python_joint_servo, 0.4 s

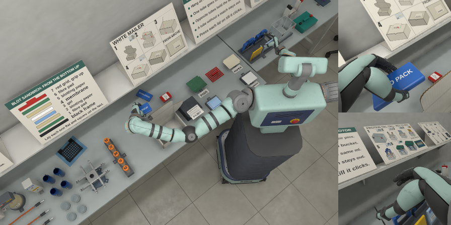R joints 23 13 -25 122 17 -66 106, 501 -20 1092, 46 80 -39, 89 -42 19, 70, tips 12 -2 105, 18 80 105, 3 80 105. L joints -47 61 86 56 143 -115 5, 44 749 1130, 30 -32 -90, -89 -45 -13, 51, tips 13 -11 105, 17 -75 106, 3 -74 105. Torso joints 315. Base. Camera -590 579 2524, 40 1 -92, -5 -100 -4
right.servo_j([0.405, 0.231, -0.439, 2.131, 0.304, -1.146, 1.849])
right.gripper.move(0.070)
right.move_thumb(0.012, -0.002, 0.105)
right.move_index(0.018, 0.080, 0.105)
right.move_middle(0.003, 0.080, 0.105)
left.servo_j([-0.812, 1.067, 1.498, 0.984, 2.500, -2.011, 0.087])
left.gripper.move(0.051)
left.move_thumb(0.013, -0.011, 0.105)
left.move_index(0.017, -0.075, 0.106)
left.move_middle(0.003, -0.074, 0.105)
torso.move(0.315)
base.move(0.000, 0.000, 0.000)

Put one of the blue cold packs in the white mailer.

right.servo_j([0.407, 0.231, -0.438, 2.134, 0.306, -1.152, 1.850])
right.move_thumb(0.012, -0.003, 0.104)
right.move_middle(0.004, 0.080, 0.105)
left.servo_j([-0.826, 0.805, 1.639, 1.188, 2.572, -2.188, 0.179])
left.gripper.move(0.036)
left.move_thumb(0.013, -0.029, 0.102)
left.move_index(0.017, -0.067, 0.106)
left.move_middle(0.003, -0.064, 0.104)
torso.move(0.314)
